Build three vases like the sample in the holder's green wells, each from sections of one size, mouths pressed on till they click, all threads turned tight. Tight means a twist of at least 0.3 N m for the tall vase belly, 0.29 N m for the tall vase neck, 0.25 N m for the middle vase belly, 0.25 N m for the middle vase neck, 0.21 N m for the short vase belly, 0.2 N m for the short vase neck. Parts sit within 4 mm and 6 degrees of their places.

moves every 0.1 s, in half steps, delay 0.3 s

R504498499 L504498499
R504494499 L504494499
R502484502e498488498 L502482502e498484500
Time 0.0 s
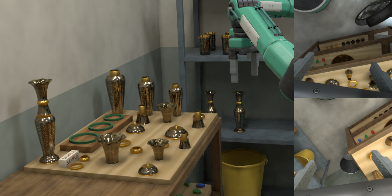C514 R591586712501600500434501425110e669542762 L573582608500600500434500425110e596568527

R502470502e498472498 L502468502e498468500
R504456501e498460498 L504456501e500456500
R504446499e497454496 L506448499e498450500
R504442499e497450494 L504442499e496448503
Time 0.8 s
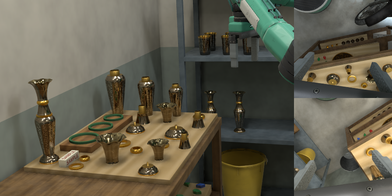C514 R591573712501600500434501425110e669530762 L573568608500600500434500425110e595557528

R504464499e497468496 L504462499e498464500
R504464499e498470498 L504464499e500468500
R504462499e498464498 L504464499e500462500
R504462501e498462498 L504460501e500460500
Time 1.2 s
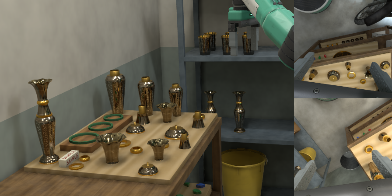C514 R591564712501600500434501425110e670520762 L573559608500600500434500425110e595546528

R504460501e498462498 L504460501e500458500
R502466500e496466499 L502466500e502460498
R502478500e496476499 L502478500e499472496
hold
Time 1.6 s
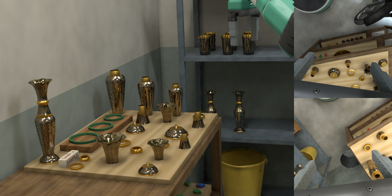C514 R591556712501600500434501425110e670512762 L573551608500600500434500425110e595538528

hold
hold
hold
hold
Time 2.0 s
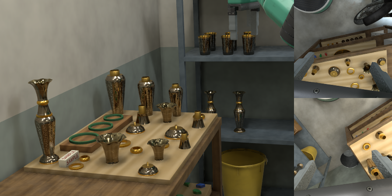C514 R591554712501600500434501425110e669509762 L572549608500600500434500425110e596535527

B502501500
B508504500
B517508500
B527512500
B536516499
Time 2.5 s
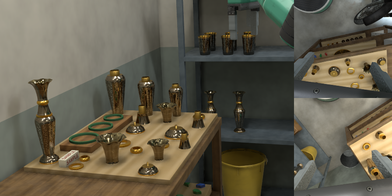C514 R591553712501600500434501425110e668509762 L572548608500600500434500425110e594535528

B544520499
B550523500
B553524500
B556526499
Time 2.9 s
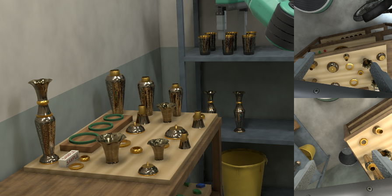C514 R577554717501600500434501425110e653509767 L558549612500600500434500425110e578535533

B557526499
B556525499
B553524500
B549523500
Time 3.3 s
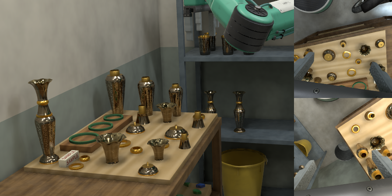C514 R553554725501600500434501425110e628509775 L534549620500600500434500425110e554535541

B544520500
B536516499
B527512499
B518508500
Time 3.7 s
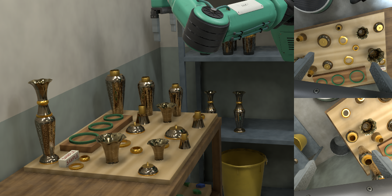C514 R529554732501600500434501425110e606509782 L511549628500600500434500425110e531535548

L510496498
hold
hold
hold
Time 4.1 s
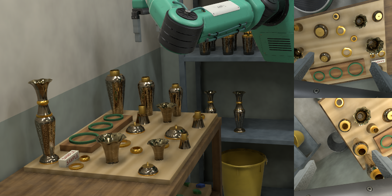C514 R518554736501600500434501425110e598508785 L500549631500600500434500425110e523535550

hold
hold
hold
hold
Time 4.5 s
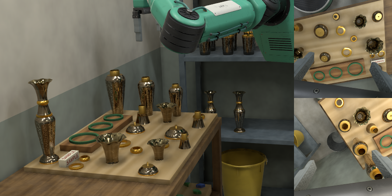C514 R520553735501600500434501425110e598509785 L501549631500600500434500425110e523535550

hold
hold
R517500503 L500504488500500500460e512502488
R532500508 L499514472500500500460e527510479
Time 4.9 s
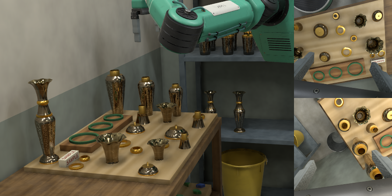C514 R519553735501600500434501425110e598509785 L500549631500600500434500425110e523535550

R555502514 L500530453500498500460e543528470
R576504517 L497546442500498502460e557544465
R595508521 L496564432500498502467
R604508526 L493574428500498500500
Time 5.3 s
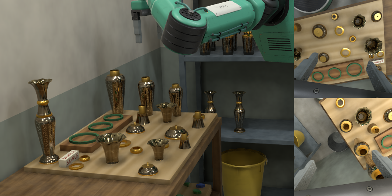C514 R523554737501600500434501425110e602509789 L500551627500600500434501425074e528538546

R607512527 L493580428498498500500
R607514527 L493582430498496500500
R607514527 L494584432e577536478
R607512527 L492584432500496502500e574528482
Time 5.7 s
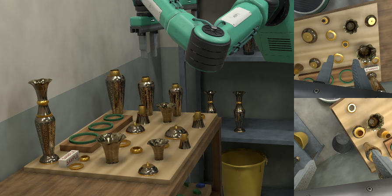C514 R543556741500600501434500425110e617511802 L498566612500600501435501424036e545551539

R608514525 L494584434e570524485
R608516525 L494586436500496502500e563524491
R607516527 L493590438e555532498
R605514528 L492590443498498500500e547534502
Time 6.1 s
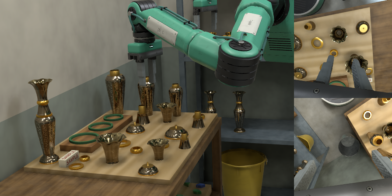C514 R565559747500600500434500425110e635513812 L496585597500600501437501422036e562558534

R605516528 L493594450498496502500e541550513
R505500503500500500500 L504480513500500500500e490494500
hold
hold
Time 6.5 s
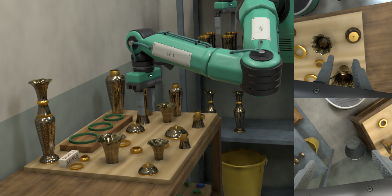C514 R581561750500600501434500425110e648515816 L494605583500600500439500421036e573566535

hold
hold
R489502506
R470504512
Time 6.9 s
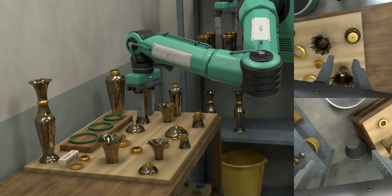C514 R582562751500600501434500425110e649515816 L494601586501600501438501421036e570563534

R446506518
R427508521
R415514526
R412522530
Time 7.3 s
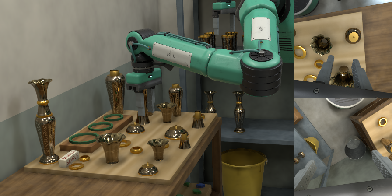C514 R577562753500600500434500425110e645516815 L494600587501600500438501421036e569563534

R419538533
R429556533
R447574530e467534488
R462586525e478540492
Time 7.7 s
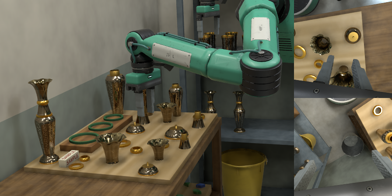C514 R559567759501600500434501425110e634520812 L494600586501600501438501421036e570563534

R477594520e489546496 Le496500501
R489598520e498552498
R495600519e500550498
R501602518
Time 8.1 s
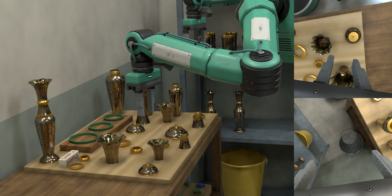C514 R548580764501600500434501425110e629526810 L494600587501600500438501421036e570563534

R505600517
R509596517
R515598516
R517598515
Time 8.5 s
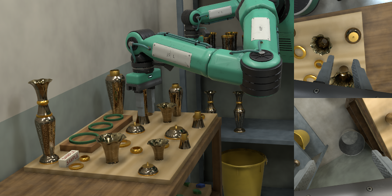C514 R546605768500600500434500425110e629539810 L494600587501600501438501421036e570563534

R519596515
R523596514
R525598514
R525596514
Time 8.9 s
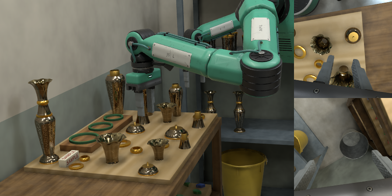C514 R549626771500600500434500425110e632550809 L494600587501600501438501421036e570563534

R527596515
R529594513
R527588513
R523580512
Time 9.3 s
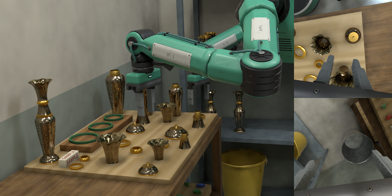C514 R553648774500600500434500425110e635560807 L494600587501600501438501421036e570563534

R518562509
R511538506
R507518503500500500500
R504504501
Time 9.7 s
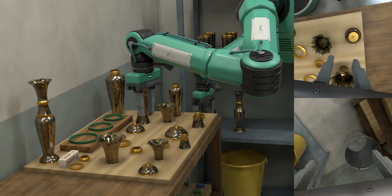C514 R558666777500600500434500425110e637568804 L494600587501600501438501421036e570563534

hold
hold
hold
hold
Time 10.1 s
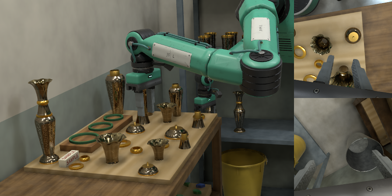C514 R559670778500600500434500425110e637570804 L494600587501600501438501421036e570563534

hold
R504496499
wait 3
L503506493
L501518486500498502500
L498536480500496502500e518532509
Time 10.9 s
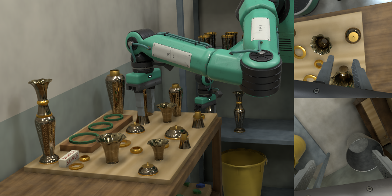C514 R560670778500600500434500425110e637569804 L494600587501600501438501421036e570563534

L498552476500496502500e519542515
L498570476500494502500
L498580476498492502500
L499574482498492500500
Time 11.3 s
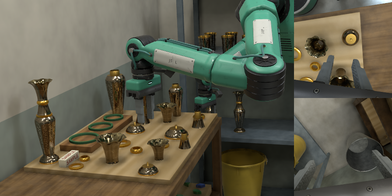C514 R560670778500600500434500425110e637569804 L493608583500600501440501420036e573568536

L500562490500494500500
L501546496500496502500
L504528499500498502500
L504512501
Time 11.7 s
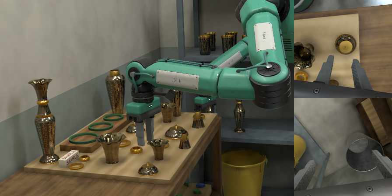C514 R560670778500600500434500425110e637569804 L493624579500600500444500417036e577572537

hold
L502498500
hold
hold
